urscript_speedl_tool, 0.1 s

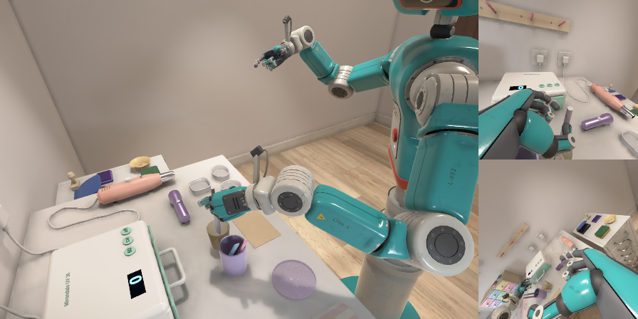R 68 150 728, -20 1 -98, -90 40 18, 46, tips 10 -7 79, 10 69 80, 4 29 49, -7 26 44, -14 26 40. L -67 320 392, -44 50 75, 87 0 50, 13, tips 11 -15 72, 11 -46 72, 4 -29 49, -7 -26 43, -15 -25 39. Camera 459, -3 52 85, 100 6 0

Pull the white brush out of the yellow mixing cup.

speedl(in_tool([0.000, 0.000, 0.000, 0.00, 0.00, 0.00]), a=5) # right
rq_move(67) # right
set_thumb([0.000, 0.000, 0.000]) # right
set_index([0.000, 0.000, 0.000]) # right
set_middle([0.000, 0.000, 0.000]) # right
set_ring([0.000, 0.000, 0.000]) # right
set_little([0.000, 0.000, 0.000]) # right
speedl(in_tool([-0.003, 0.004, 0.027, 0.00, 0.00, 0.00]), a=5) # left
rq_move(204) # left
set_thumb([0.000, 0.000, 0.000]) # left
set_index([0.000, 0.000, 0.000]) # left
set_middle([0.000, 0.000, 0.000]) # left
set_ring([0.000, 0.000, 0.000]) # left
set_little([0.000, 0.000, 0.000]) # left
